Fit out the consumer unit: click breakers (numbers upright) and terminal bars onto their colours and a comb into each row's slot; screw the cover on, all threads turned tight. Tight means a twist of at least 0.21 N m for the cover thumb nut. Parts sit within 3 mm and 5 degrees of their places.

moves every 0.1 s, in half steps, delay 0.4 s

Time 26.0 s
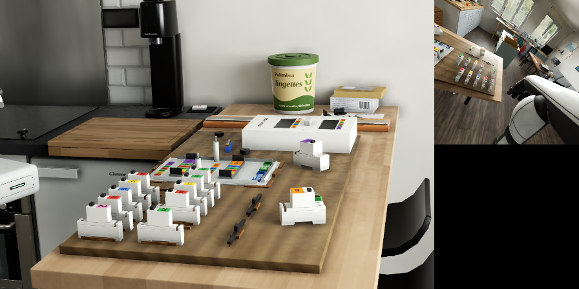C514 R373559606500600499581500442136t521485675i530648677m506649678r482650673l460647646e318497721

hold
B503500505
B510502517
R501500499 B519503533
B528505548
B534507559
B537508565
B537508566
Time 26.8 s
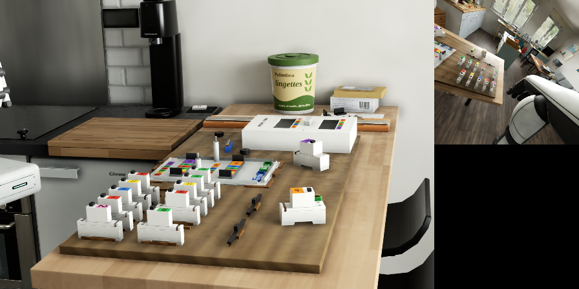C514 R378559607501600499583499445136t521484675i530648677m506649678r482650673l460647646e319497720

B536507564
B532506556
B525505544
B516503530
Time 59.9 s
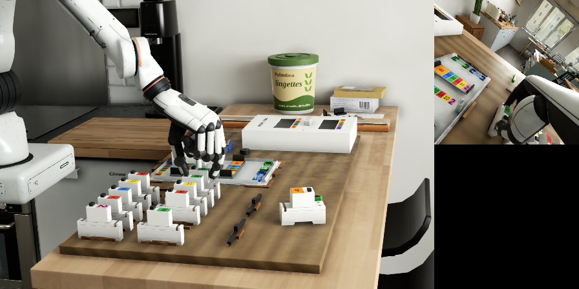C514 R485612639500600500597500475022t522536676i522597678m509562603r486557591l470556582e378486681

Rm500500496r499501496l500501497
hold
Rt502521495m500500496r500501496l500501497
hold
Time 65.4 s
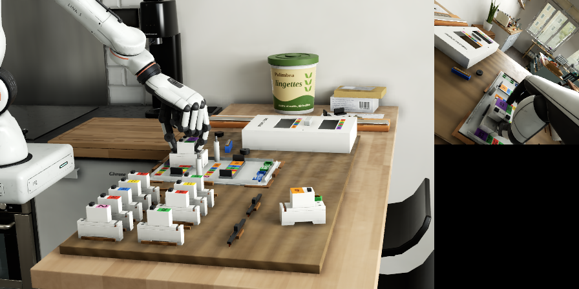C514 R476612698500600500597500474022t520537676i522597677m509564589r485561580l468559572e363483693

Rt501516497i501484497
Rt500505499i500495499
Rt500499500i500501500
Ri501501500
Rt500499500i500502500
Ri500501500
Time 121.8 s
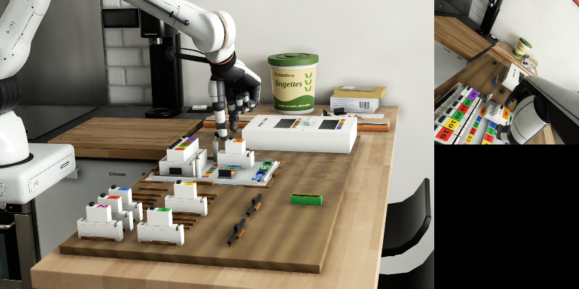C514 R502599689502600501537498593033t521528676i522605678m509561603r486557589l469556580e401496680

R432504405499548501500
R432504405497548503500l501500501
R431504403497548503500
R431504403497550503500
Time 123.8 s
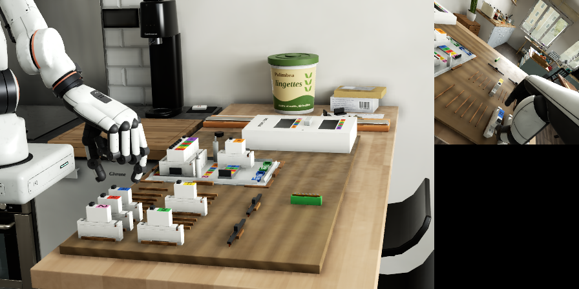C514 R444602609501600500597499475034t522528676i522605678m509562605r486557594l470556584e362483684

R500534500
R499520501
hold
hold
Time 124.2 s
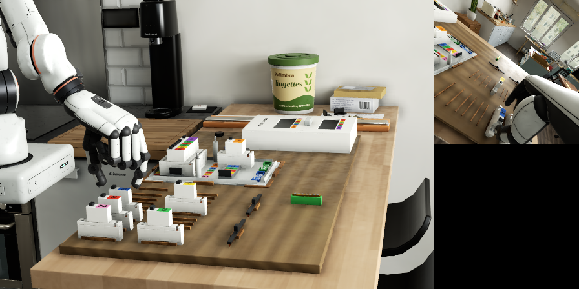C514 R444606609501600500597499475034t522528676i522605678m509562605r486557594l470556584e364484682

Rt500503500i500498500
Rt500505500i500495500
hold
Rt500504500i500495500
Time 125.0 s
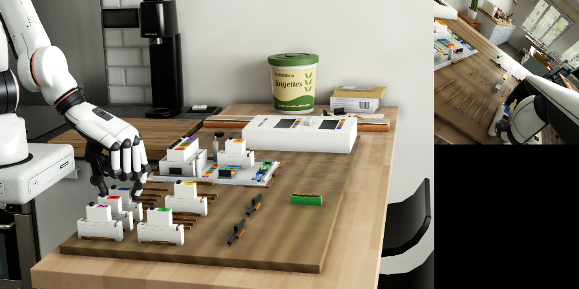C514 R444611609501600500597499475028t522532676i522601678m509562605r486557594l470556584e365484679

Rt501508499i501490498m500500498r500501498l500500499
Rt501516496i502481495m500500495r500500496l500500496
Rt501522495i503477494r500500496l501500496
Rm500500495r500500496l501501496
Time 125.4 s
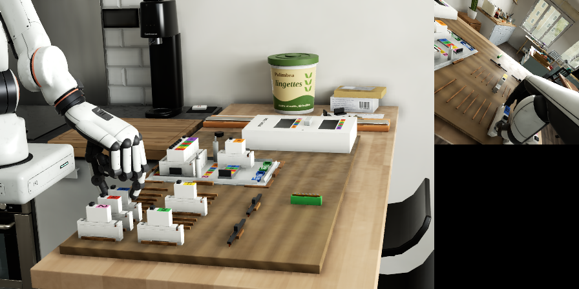C514 R444611609501600500597499475024t521535677i521599678m509561605r486557594l470556584e365484679

Rt501522494i503478494m500500496r500500496l501501496
Rm500500496r500500496
Rt502522494m500500496r500501496l500501497
R500496500m500500496r499501496l500501497
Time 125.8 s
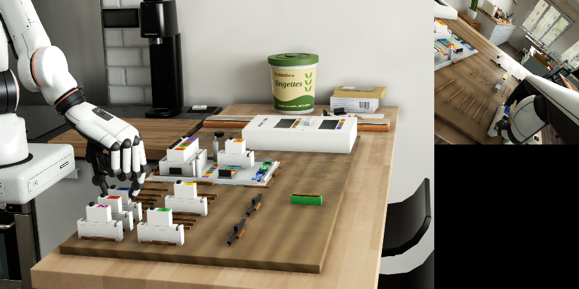C514 R444611609501600500597499475022t521536676i521596678m509562601r486557590l470556581e365484679

R500484500m500500496r499501496l500501497
R503468503m500501496r499501496l500501497
R509452516
R524446535m500502498r500502498l500501498
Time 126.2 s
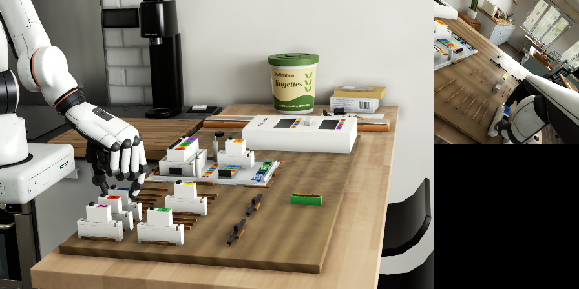C514 R444611609501600500597499475021t521536676i521596678m509562596r487557585l470557577e365484679

R547456563
R567472588
R575480600m500500499r499502499
R576480601
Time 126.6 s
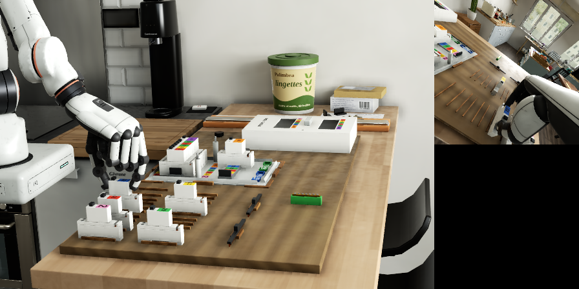C514 R445605610501600500597499475022t521536676i521596678m509562591r486558581l469559573e363484683

R575480600
R575480600
R575480603
R575480603
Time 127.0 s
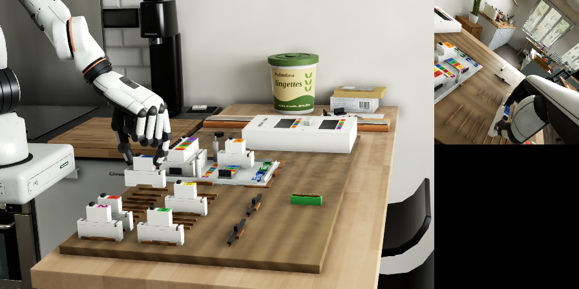C514 R459598627500600499597500475023t521536676i521596678m509564590r486560580l469559572e359483690

R576480604
R575482600
R576482601
R573488598
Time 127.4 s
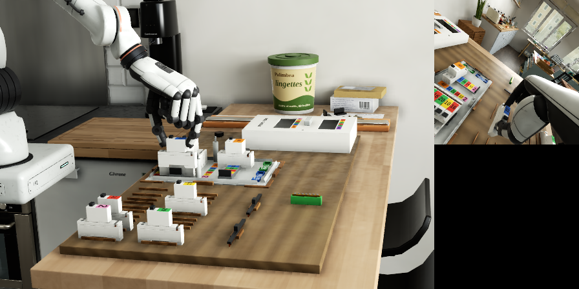C514 R475594649500600499597500475022t521536676i521596678m509564589r485561579l469559572e359483691

R567512591
R557542580
R533560548
R512558519
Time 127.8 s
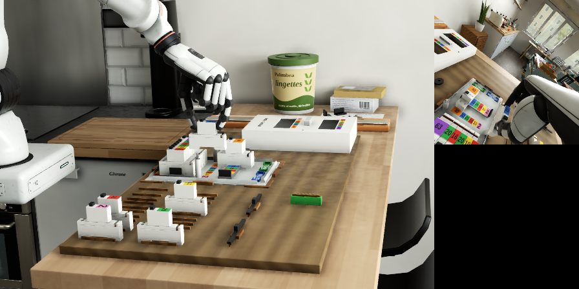C514 R494590674500600499597500475022t521536676i521596678m509564589r485561579l469559572e369484691

R499536501
hold
hold
R497498497
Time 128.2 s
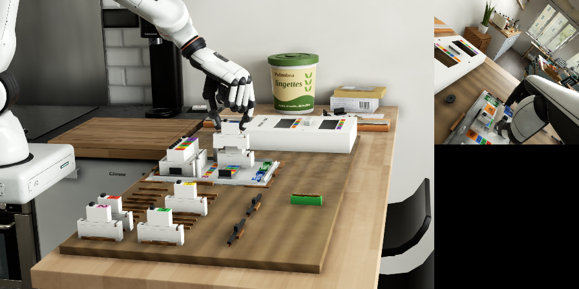C514 R505597688499600499597500475022t521536676i521596678m509564589r485561579l469559572e380486692

R497502497
R497512500500498500500
R497524503
R499532501
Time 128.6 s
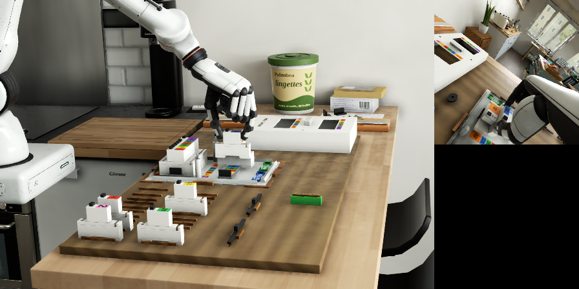C514 R505602688500600500597500475022t521536676i521596678m509564589r485561579l469559572e382487692

R497534500
R497530500
R497528500
R497536500
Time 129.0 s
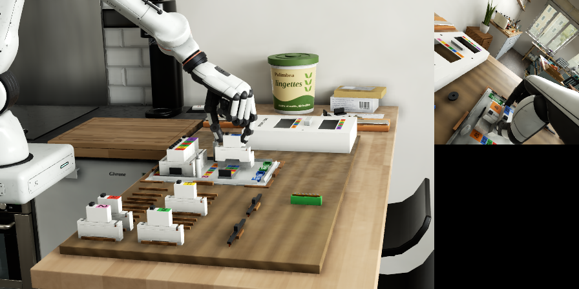C514 R505605689500600500597500476022t521536676i521596678m509564589r485561579l469559572e384487692

R496544498
R496540498
hold
R494534497
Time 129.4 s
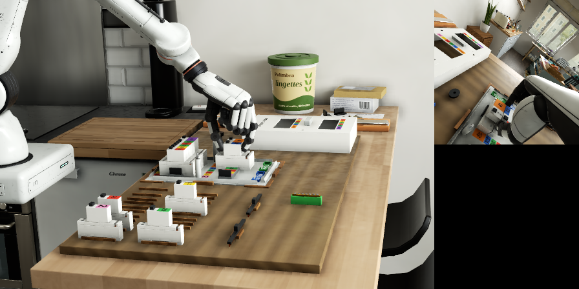C514 R505611689501600500597499476023t521535676i521595677m509564589r485561579l469559572e388488692

hold
R494532497
R494522497
R494510497
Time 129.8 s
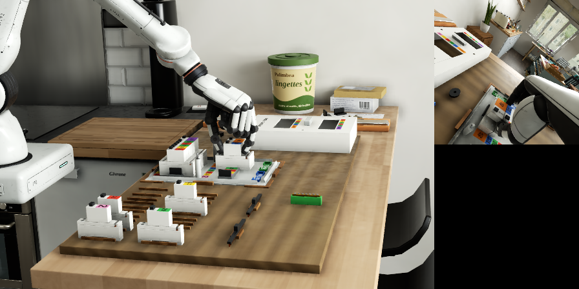C514 R506612689501600500597499476023t520535676i521595677m509564589r485561579l469559572e388488692

R494498497
R496492498
R496490498
hold
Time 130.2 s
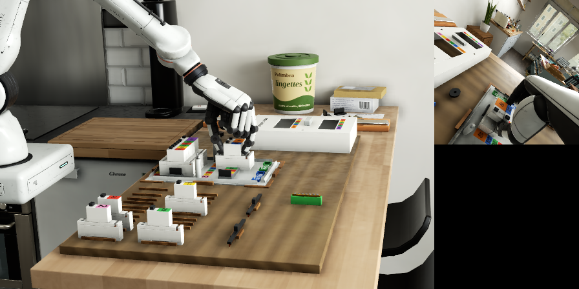C514 R505612689501600500597499475023t520536676i521595677m509564589r485561579l469559572e388489692

hold
Rt501516497i502483496
Rt501505499i501494499
Rt500499500i500501500
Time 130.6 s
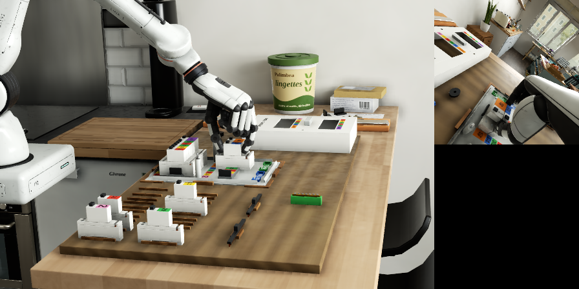C514 R505611689500600500597499476023t521536676i521596678m509564589r485561579l469559572e387488692

Rt500499500i500501500
Rt500498500i500501500
Ri500501500
hold
R497500500
R497494497t500498500i500501500
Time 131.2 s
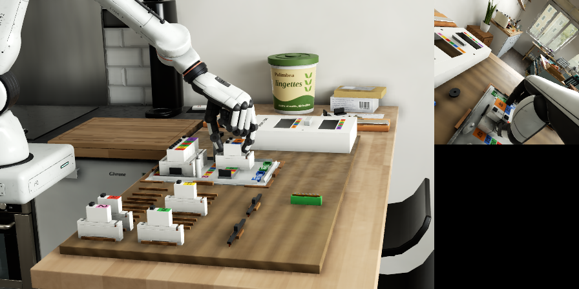C514 R505610689501600500597499476026t521534676i521599678m509564589r485561579l469559572e386488692

R496468493t500495500i500504500m500499506r500498505l501498504
R491442478i500504500m500499508r501498505l500498504
R479448438m500499508r501496506l500497508
R466474398i500502500m500500509r501499507l500499505
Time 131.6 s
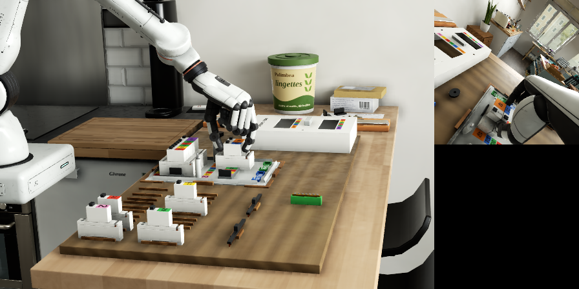C514 R505610689500600500597500476027t521533676i521600678m509564589r485561579l469559572e387488692

R460494379m500500508l500500505
R459500378m500500503r499500506l501500502
R459500378m500500503r499500503l501500502
R459502378r499500503l501500502
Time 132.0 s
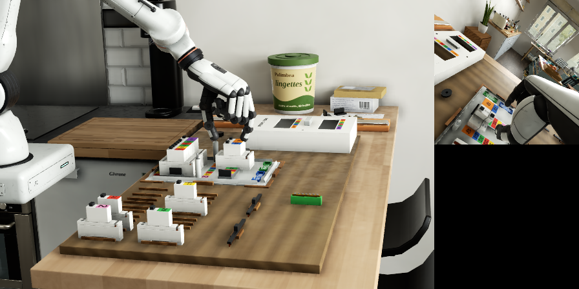C514 R502601680501600500597499476033t521529676i521604678m509562597r486557585l469556578e380486691

R459502378r500500502l501500502
R459502378m500500501
R460502379l501499501
R460502379
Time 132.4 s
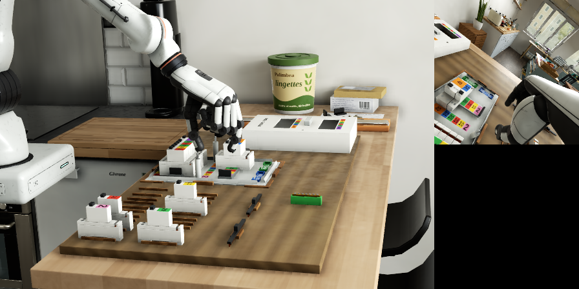C514 R492601650501600501597499476034t521529676i521605678m509562604r486557592l469556582e376485685

R459502381
R459500381
R459500381
R460502379
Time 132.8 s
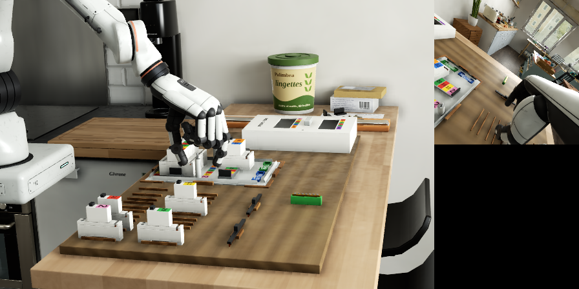C514 R485602626501600501597499476034t521528676i521605678m509562605r486557594l470556584e377486679

R461502384
R461502389
R467500408
R476500432
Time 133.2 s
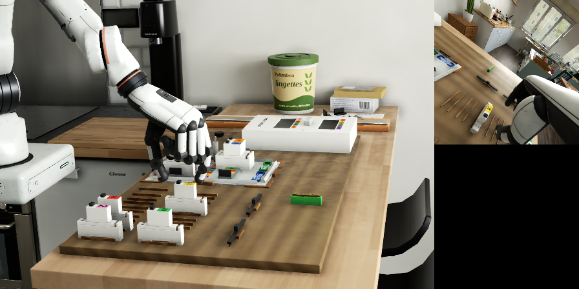C514 R475602596501600501597499476034t521528676i521605678m509562605r486557594l470556584e380490666

R487498465
hold
hold
hold
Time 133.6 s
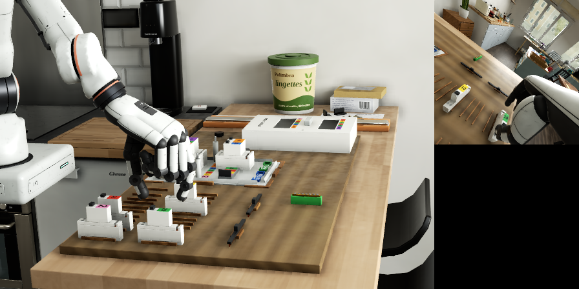C514 R469602577501600501597499476034t521528676i521605678m509562605r486557594l470556584e382494657

R499498501500498500500
hold
R499508501500500500500
R496526504500502500500
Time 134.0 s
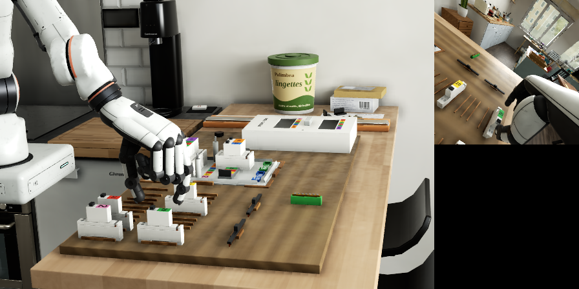C514 R468602574501600500597499476034t521528676i521605678m509562605r486557594l470556584e382495655

R496536504
R497536503499502499500
R499526501
hold
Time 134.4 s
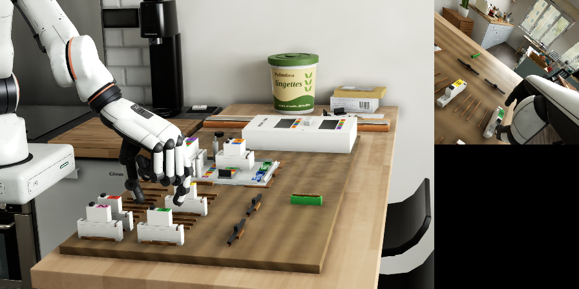C514 R468604574501600500597499477034t521528676i521605678m509562605r486557594l470556584e382495654

R499500501
hold
Rt500504500i500495500
hold
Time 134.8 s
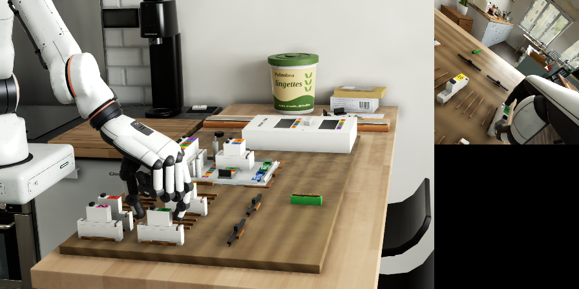C514 R467611574501600500597499476034t521528676i521605678m509562605r486557594l470556584e384497652

Rt500504500i500495500
Rt500504500i500495500
Ri500495500
Rt500503500i500495500
Rt500499500i500498499
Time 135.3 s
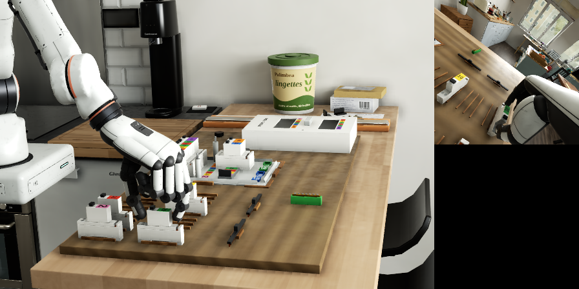C514 R467611574501600500597499476029t521531676i521602678m509562605r486557594l470556584e384497652

Rt501508499i501491498m500500499r500500498l500500499
Rt501516497i502484496m500500495r500500496l500500496
Rt502523494i503479494r500500496l501500496
Rm500500495r500500496l501501496
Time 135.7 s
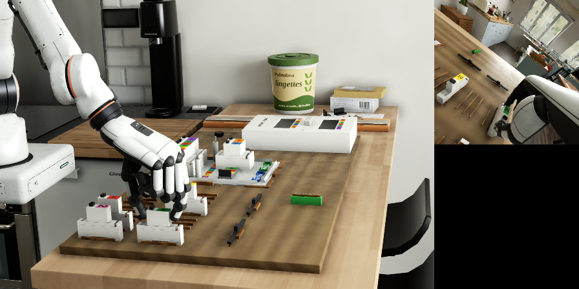C514 R467611574501600500597499476025t521534677i522598678m509562605r486557594l470556584e384497652

Rt502522494i503478494m500500496r500500496l501501496
Rm500500496r500500496
Rm500500496r500501496l500501497
Rm500500496r500501496l500501497
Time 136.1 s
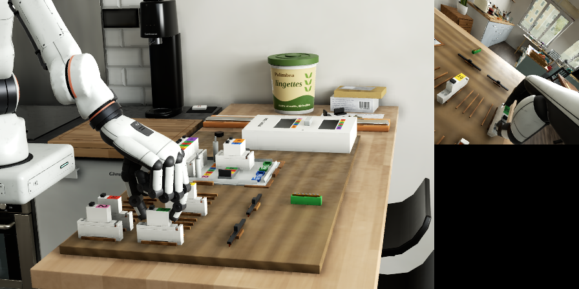C514 R467611574501600500597499476022t522536676i522596678m509562600r486557590l470556581e384497652

Rm500500496r500501496l500501497
Rm500500496r500501496l500501497
R498496504
Rm500501497r499502498l500501498
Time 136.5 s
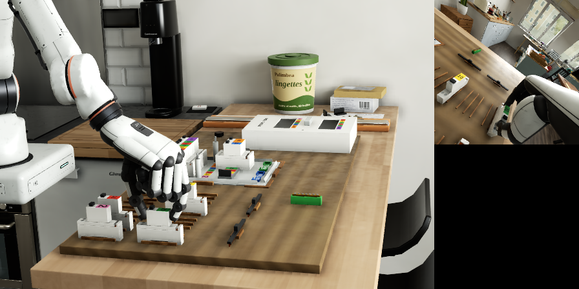C514 R467611574501600500597499476022t522536676i522596678m509562595r486557585l470557576e384497652

R499496501
hold
Rm500501499r500502499
R499494501
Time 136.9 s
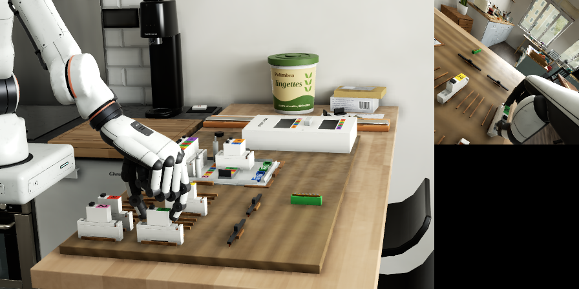C514 R467611574501600500597499476022t522536676i522596678m509562591r486558581l469558573e384497652

R499482501
R499468501
R497446503
R500426508
R509416530
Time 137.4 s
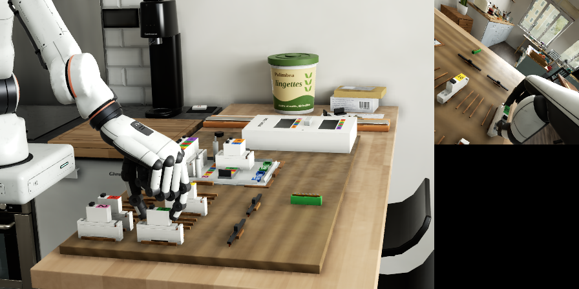C514 R467611574501600500597499476023t522536676i522596678m509564589r486561580l469559572e384497652

R517422560
R527450589
R533480608
R536500616
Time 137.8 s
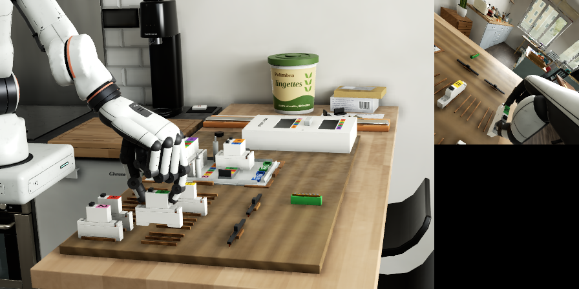C514 R467600574502600500597498476023t522536676i522596678m509564589r486561579l469559572e381494656

R537504618
R536504613
R536504613
R536504613
